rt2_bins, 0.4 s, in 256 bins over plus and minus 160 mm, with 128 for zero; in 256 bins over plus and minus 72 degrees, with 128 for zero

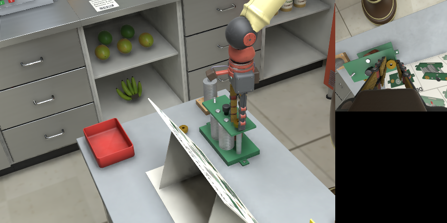R 599 -52 147, 1 0 -100, 34 94 0, 30. Base. Camera 1193 796 968, -32 -73 -60, -88 46 -9

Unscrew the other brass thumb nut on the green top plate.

0 127 128 129 128 128 130 216 128 128 128
